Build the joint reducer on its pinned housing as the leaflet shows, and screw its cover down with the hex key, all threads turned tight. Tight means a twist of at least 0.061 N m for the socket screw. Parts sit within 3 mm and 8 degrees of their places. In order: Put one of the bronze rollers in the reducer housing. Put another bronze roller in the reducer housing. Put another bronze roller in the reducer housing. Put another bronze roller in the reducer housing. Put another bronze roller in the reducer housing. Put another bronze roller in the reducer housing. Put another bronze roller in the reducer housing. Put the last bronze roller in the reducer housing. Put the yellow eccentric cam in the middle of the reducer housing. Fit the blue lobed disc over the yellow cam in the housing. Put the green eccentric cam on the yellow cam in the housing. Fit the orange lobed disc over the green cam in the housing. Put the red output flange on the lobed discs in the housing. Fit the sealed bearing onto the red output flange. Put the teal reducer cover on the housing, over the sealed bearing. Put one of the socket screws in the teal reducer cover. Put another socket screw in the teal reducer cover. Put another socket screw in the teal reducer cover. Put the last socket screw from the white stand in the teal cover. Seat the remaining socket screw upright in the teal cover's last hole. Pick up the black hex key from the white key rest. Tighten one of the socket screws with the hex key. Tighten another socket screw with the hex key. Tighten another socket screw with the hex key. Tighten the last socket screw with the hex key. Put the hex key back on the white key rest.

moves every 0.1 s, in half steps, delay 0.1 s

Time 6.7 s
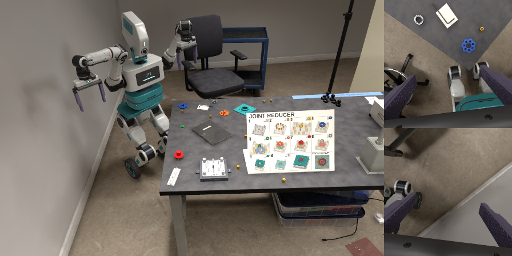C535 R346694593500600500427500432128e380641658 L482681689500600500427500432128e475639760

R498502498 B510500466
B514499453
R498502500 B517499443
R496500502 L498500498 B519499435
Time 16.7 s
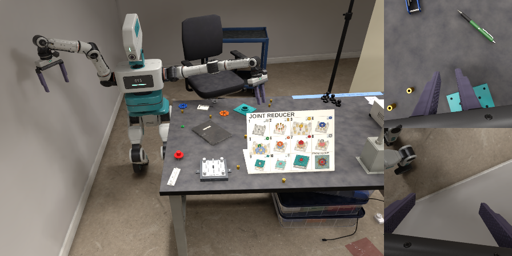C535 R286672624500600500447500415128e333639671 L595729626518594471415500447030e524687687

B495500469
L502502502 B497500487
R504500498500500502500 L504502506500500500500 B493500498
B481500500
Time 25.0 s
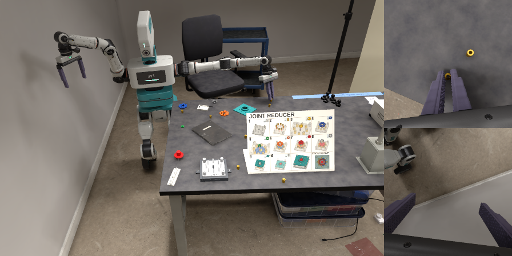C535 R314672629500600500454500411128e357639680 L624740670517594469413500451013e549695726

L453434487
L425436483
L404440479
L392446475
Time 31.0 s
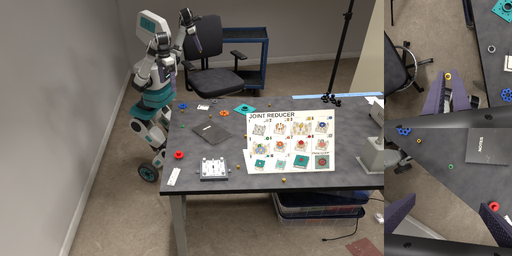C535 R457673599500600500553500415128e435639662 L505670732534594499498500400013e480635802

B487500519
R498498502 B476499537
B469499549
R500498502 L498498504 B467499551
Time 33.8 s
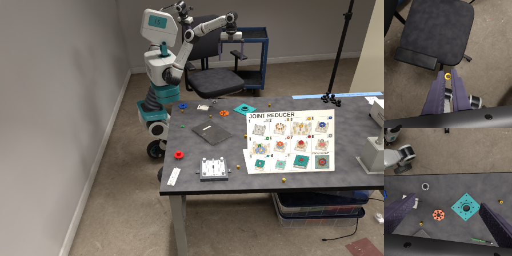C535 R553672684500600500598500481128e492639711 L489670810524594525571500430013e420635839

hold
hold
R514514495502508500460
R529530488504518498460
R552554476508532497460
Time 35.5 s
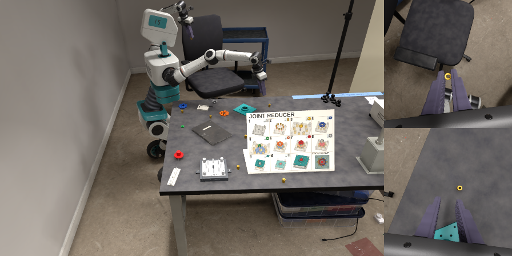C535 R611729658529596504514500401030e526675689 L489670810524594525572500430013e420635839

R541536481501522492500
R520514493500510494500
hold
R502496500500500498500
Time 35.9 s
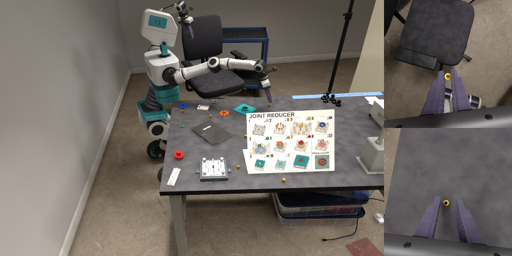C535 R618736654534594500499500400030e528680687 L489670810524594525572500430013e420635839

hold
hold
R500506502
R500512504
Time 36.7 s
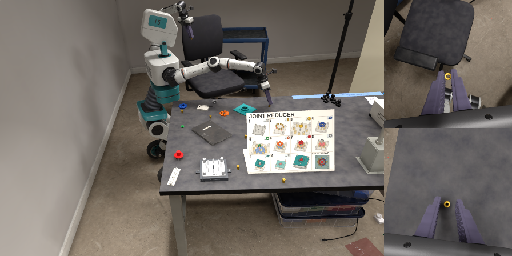C535 R619741655534594500499500400030e528681689 L489670810524594525572500430013e420635839

R500518502
R500510502
R500504500
hold
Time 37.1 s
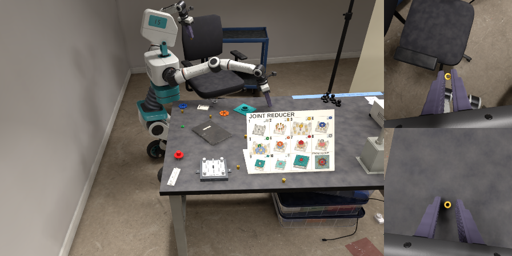C535 R618744655534594500499500400030e529682689 L489670810524594525572500430013e420635839

R500500500
R500500500500500500470
hold
hold
hold
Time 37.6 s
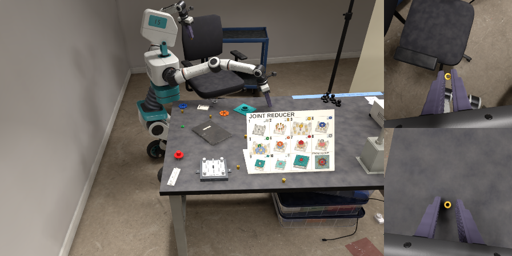C535 R618744655534594500499500400013e529682689 L489670810524594525572500430013e420635839

hold
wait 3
R500484500
R500466504
R499444518500502500500
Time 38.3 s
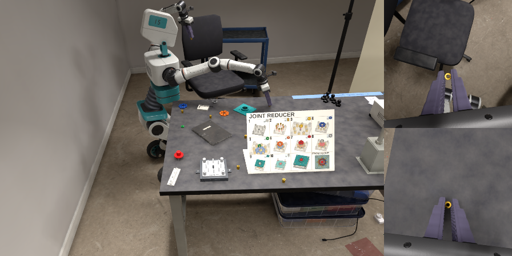C535 R619741655534594500499500400013e528681689 L489670810524594525572500430013e420635839

R498434536
R499436566500504500500
R496448588e486462557
R497458596500504502500
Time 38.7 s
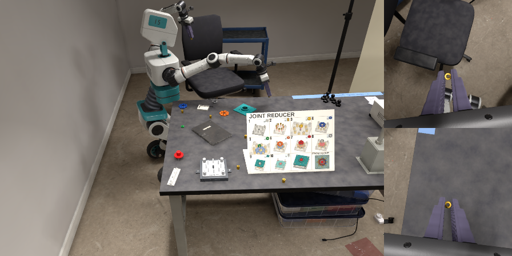C535 R618727669535594499497500400013e526673697 L489670810524594525572500430013e420635839

R496466592500504502500
R499476570500504500500
R499484544500502500500
R497492520
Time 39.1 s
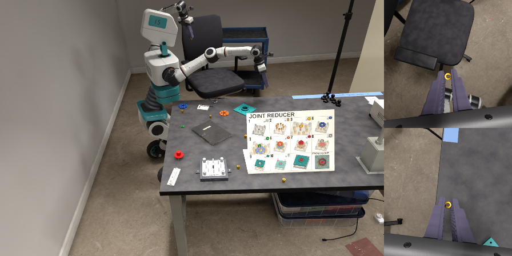C535 R617721684534594498494500400013e523671707 L489670810524594525572500430013e420635839

hold
hold
hold
R526488496495494488500
R549476491488490477500
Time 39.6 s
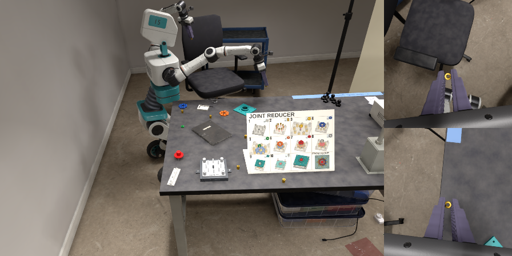C535 R618721685535594498495500400013e523671707 L489670810524594525572500430013e420635839

R563464484484486471500
R571452481480484465500
R572442473473486462500
R572432467467486462500
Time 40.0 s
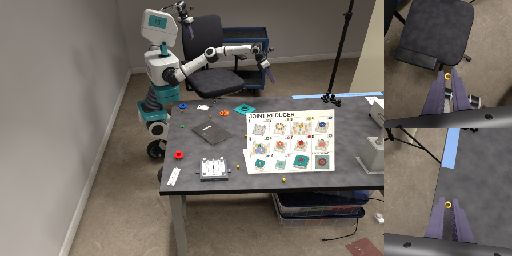C535 R632712681556582491504486401013e523671708 L489670810524594525572500430013e420635839

R566424465463488462500
R558420462461490465500
R549414460458492467500
R541412459456494469500
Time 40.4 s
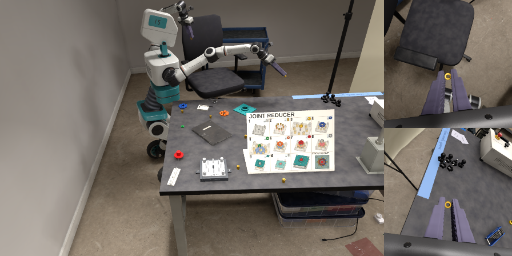C535 R646695674577559477506458410013e523672709 L489670810524594525572500430013e420635839

R531410460454496469500
R523406460452500471500
R513404463452504475500
R506404466450506477500
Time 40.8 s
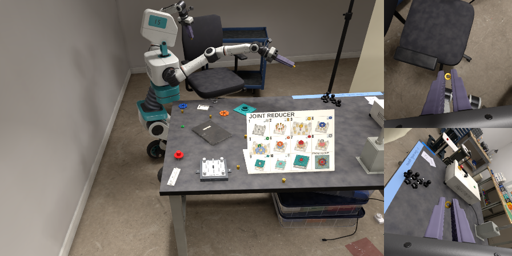C535 R652674665588530462495429430013e524673711 L489670810524594525572500430013e420635839

R498404468448508480500
R492402470449512482500
R484402477447514484500
R479404481445514486500
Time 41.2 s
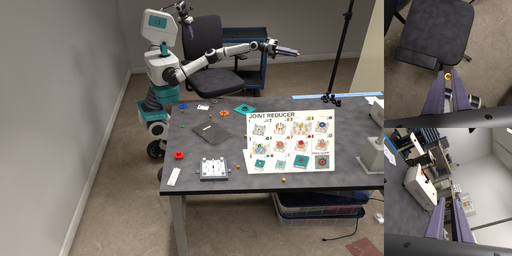C535 R651653658587500450479409464013e525678712 L489670810524594525572500430013e420635839

R473406490445516488500
R470408496443520490500
R470412508441520492500
R473420520440520496500
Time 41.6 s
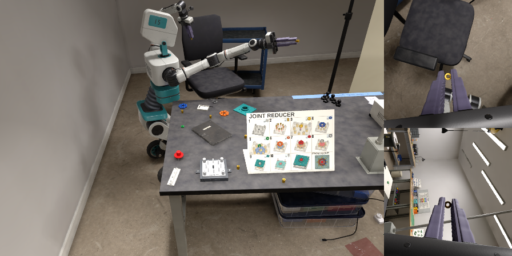C535 R646632656579471446470405508013e528685712 L489670810524594525572500430013e420635839

R478428536436518504500
R485440549434516509500
R494454563433512513500
R505468572433510517500
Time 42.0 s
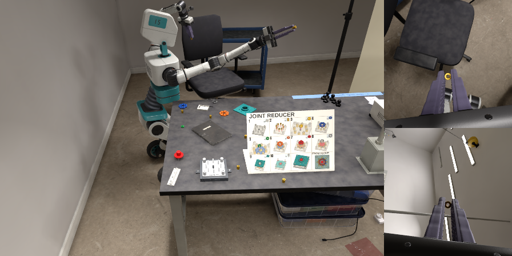C535 R642617666574449457478420556013e529690712 L489670810524594525572500430013e420635839

R508476580435508517500
R508482584435508515500
R504486586435508511500
R500486584434506507500e510538469
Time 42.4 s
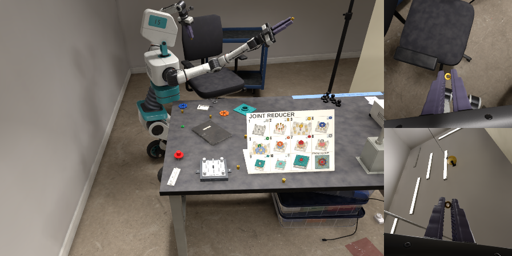C535 R643612684579442480491456589013e530694712 L489670810524594525572500430013e420635839

R492486587434506501500
R486488589434508497500
R483492595433508493500
R481496600433506493500
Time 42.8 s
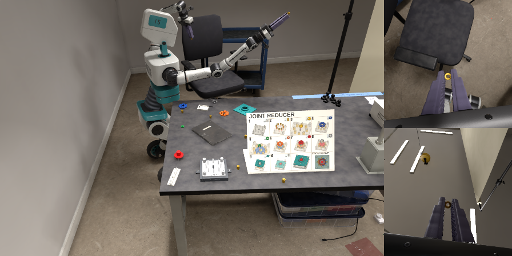C535 R641609703578438505498506600013e532701701 L489670810524594525572500430013e420635839

R485510603438502498500
R487520607440498502500
R489528607442494508500
R489536603447490512500e496466468
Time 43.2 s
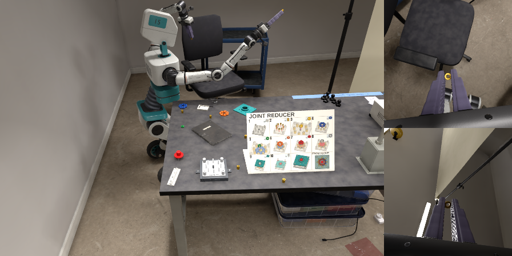C535 R639612727578446532500551586013e532699691 L489670810524594525572500430013e420635839

R483542599449488512500
R476546594447488510500
R472548584444490508500
R469554572444494506500
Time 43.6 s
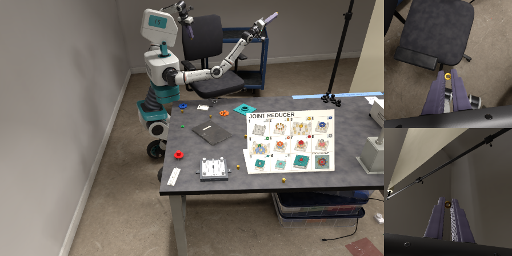C535 R635623748578471555490581558013e531693689 L489670810524594525572500430013e420635839

R470560556442498506500
R471564542440500506500
R470566524440502506500
R471568512440504506500e491474487
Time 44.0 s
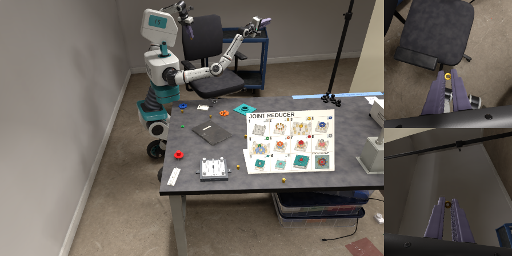C535 R628636760579500562486598517013e530689688 L489670810524594525572500430013e420635839

R470566498440504506500
R467562486440504506500
R463558481442502508500
R456554479442500508500
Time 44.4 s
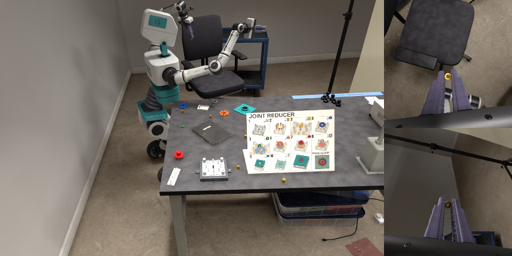C535 R621651758580530552483595473013e529683686 L489670810524594525572500430013e420635839

R452548477442496508500
R448542474442494508500
R440536474445490510500
R436534476447486510500
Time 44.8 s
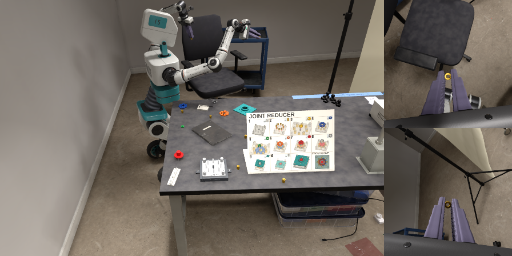C535 R610661753577553536480573434013e527678686 L489670810524594525572500430013e420635839

R432530479451482511500
R430526479453480513500e488470501
R425522481455476515500
R419518484457472517500
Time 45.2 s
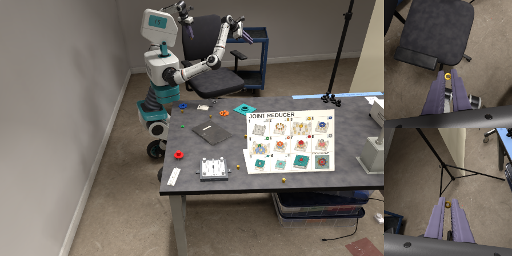C535 R595667747568570522487541410013e525673685 L489670810524594525572500430012e420635839

R415516488461470519500e484468501
R413514492465470520500e478458496
R413510494469468522500e476458494
R418508498475468522500e478464496
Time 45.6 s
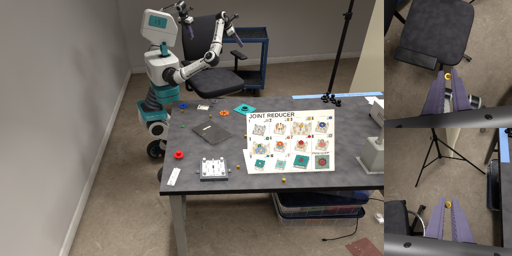C535 R576671745553584514506512401013e520665684 L489670810524594525572500430013e420635839

R428506499483474519500e480470495
R438504500487480517500e479472493
R440502502489480517500e475470492
R444502502493480515500e479474491
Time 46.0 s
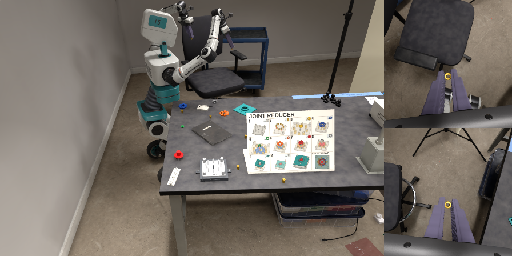C535 R560672744539592511524501403013e516658683 L489670810524594525572500430013e420635839

R466500502497488510500e488486495
R490500501
hold
hold
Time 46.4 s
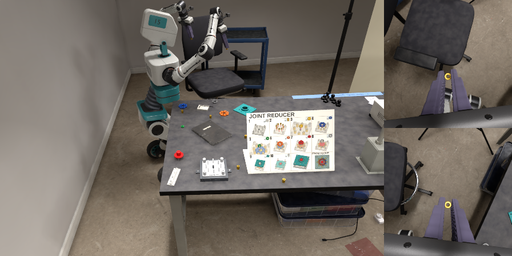C535 R554672745532594511531500405013e514656682 L489670810524594525572500430013e420635839

hold
B497500505
B492500514
B486500524
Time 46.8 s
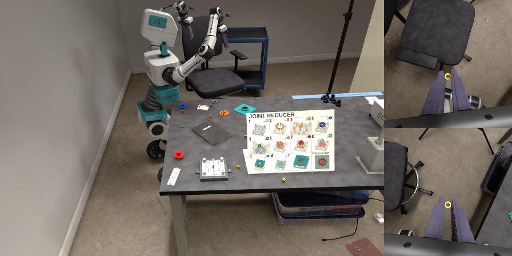C535 R553672747532594512533500406013e514656683 L486670811523594525573501432013e417635838

B480499533
B475499541
R498500500 B470499549
R498500502 L496500500 B466498557
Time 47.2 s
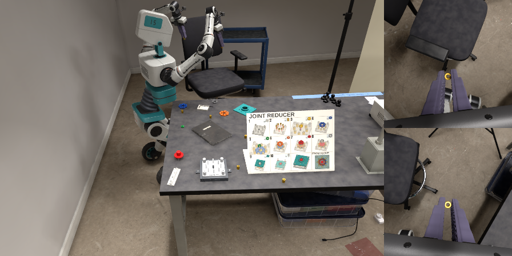C535 R542672758530594515544500410013e511656691 L468670814520594528581500441013e396635833

R498498502 B462498564
L498498500 B459498569
B457497572
B455496576
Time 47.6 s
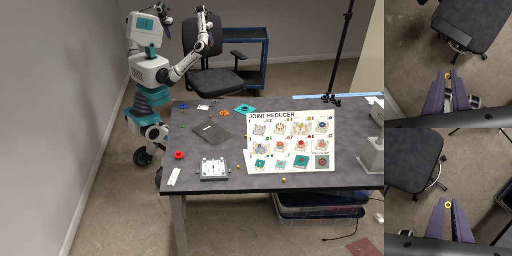C535 R520672776526594521562500422013e505656703 L436670814514594531591500459013e362635817

B453496578
R500500500 B453497579
B454497578
B455497577
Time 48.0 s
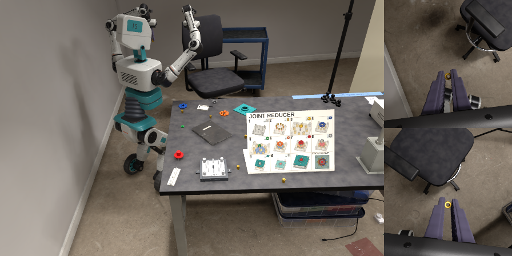C535 R492672789521594527579500439013e494656714 L401670805506594534598500483013e328635791

B456497574
B458497569
B462498564
B466498558
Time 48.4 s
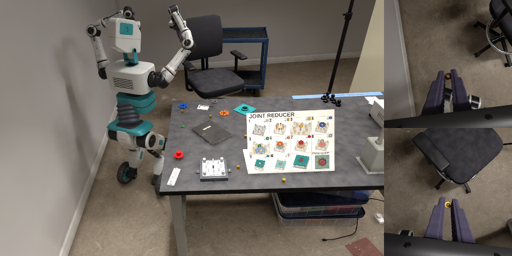C535 R465672794514594531591500458013e483656722 L372670791498594535600500504012e304635761

B470498552
L502500500 B474499544
R502500498 B479500535
L502500502 B485500525
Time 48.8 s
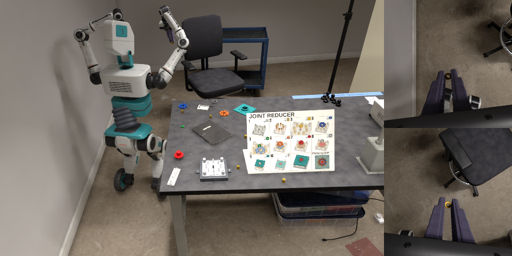C535 R447672795510594533596500471013e475656726 L356670778494594534598500518013e293635739

B490500516
R504502502 L504502502 B496500507
B497500502
B493500502
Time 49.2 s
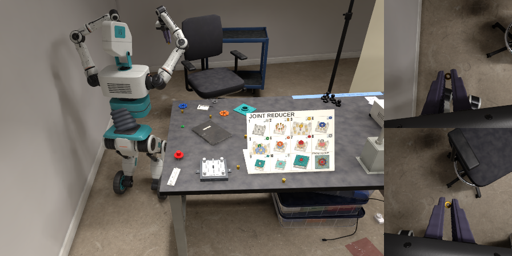C535 R443672794509594533596500474013e474656726 L353670775492594534598500521012e291635734

B486500504
B480500506
B474500508
R500498498 B469500510
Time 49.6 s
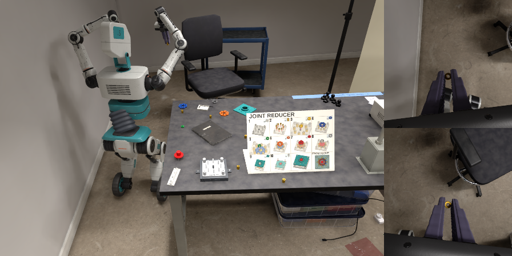C535 R440672788508594533597500475013e471656720 L350670767492594533597500523013e289635725

B464499511
B459499513
B455499515
B451500516
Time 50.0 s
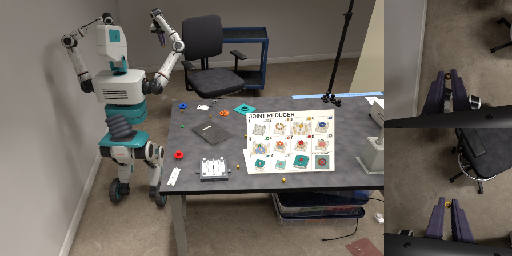C535 R433672772507594533598500479013e467656706 L343670749490594533596500527013e284635704

B446499516
B442499518
B439499519
R500500500 B437499520
